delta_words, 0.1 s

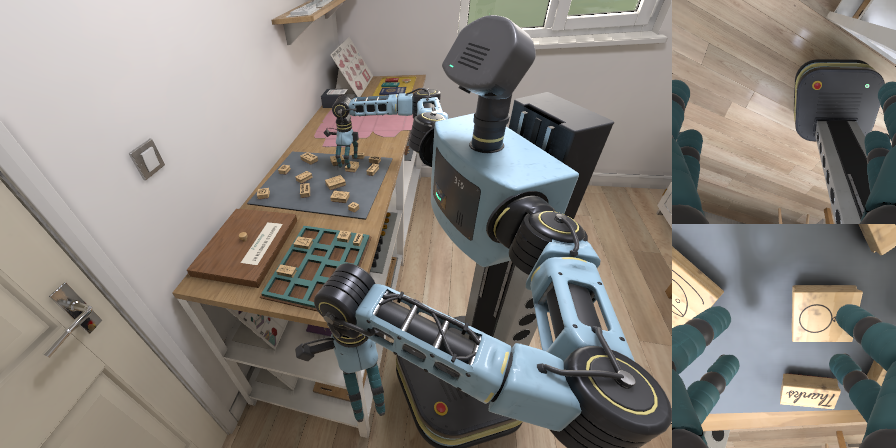R -37 702 1251, -1 100 -1, 38 1 92, 64, tips 18 -40 131, 19 40 131, -19 40 131, -19 -40 131. L -33 596 297, 0 100 0, -22 0 98, 112, tips 19 66 131, 19 -66 131, -19 -66 131, -19 66 131. Base. Camera 777, -8 64 77, 99 12 0

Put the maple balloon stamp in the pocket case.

R right 11 down 7 away 29 tipaway 1 open 1t500500500i500501500m500501500r500499500 L right 0 B500500500
